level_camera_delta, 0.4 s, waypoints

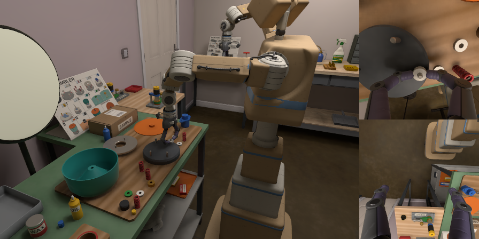R 281 339 1449, 0 100 0, -39 0 -92, 126, tips 0 -74 146, 0 74 147. L -52 599 951, 0 100 0, 60 0 80, 22, tips 0 21 130, 0 -18 130. Base. Camera 1495, -1 45 90, 100 1 0

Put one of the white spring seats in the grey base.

R500500500500500500500 L500509500500500500485t500496498i500507497 B500500500
